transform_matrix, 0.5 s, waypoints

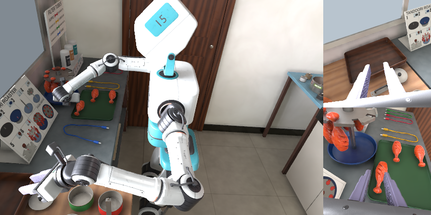R 587 -219 931, 4 -75 -66, -100 -6 0, 36. L 494 517 1127, 76 -24 -60, -30 -95 0, 35. Base. Camera 161 998 1793, -7 -81 -58, -100 1 10
right matrix: 0.044 -0.998 0.045 0.587 -0.660 -0.063 -0.749 -0.219 0.750 0.003 -0.661 0.931; gripper: 0.036
left matrix: 0.574 -0.302 0.762 0.494 -0.186 -0.953 -0.238 0.517 0.798 -0.005 -0.603 1.127; gripper: 0.035
base: 0.000 0.000 0.000

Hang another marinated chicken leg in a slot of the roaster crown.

right matrix: -0.020 -1.000 -0.024 0.574 -0.657 0.031 -0.753 -0.210 0.753 0.000 -0.658 0.909
left matrix: 0.573 -0.302 0.762 0.494 -0.185 -0.953 -0.239 0.517 0.798 -0.004 -0.602 1.127
base: 0.000 0.000 0.001
